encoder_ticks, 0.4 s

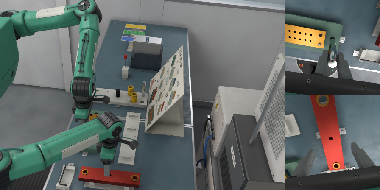R joints 90 45 -96 91 -90 85 -134, 643 -270 133, 0 -1 -100, 0 -100 1, 78. L joints 108 1 -114 94 107 -67 86, 510 -98 145, 1 1 -100, 1 -100 -1, 19. Torso joints 638. Base. Camera 766 -979 1070, -2 77 -63, 99 9 7
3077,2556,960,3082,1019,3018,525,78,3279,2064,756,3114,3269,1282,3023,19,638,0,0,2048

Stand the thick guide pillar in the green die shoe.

3076,2556,960,3082,1018,3016,525,78,3250,2055,734,3110,3241,1306,3033,0,640,0,0,2048
